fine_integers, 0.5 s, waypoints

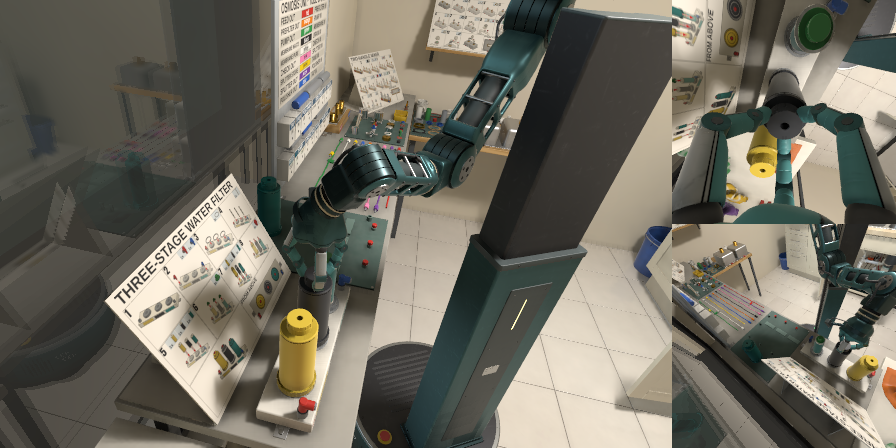R -113 488 203, -1 0 -100, -64 -77 1, 33, tips 0 -25 151, 22 13 151, -21 12 151. Base. Camera -634 664 697, 77 -30 -56, -31 -95 9
-11301,48784,20343,29464,-10702,-66,3287,0,-2484,15069,2196,1268,15059,-2079,1200,15051,0,0,0

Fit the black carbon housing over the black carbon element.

-11147,48649,20406,21715,-22603,1,3258,0,-2606,15079,2316,1279,15073,-2189,1206,15058,18,0,-4
